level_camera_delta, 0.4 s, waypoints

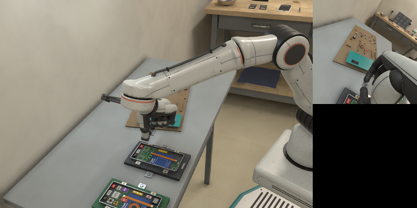R -54 653 764, -7 100 4, 40 -1 92, 5, tips 24 47 155, 25 84 157, 9 62 97, -14 58 86, -31 57 78. Base. Camera 706, -3 57 82, 100 5 0

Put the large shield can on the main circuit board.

R475519440499504500495t500503499i500498499m500500501r500500500l501500501 B500500500
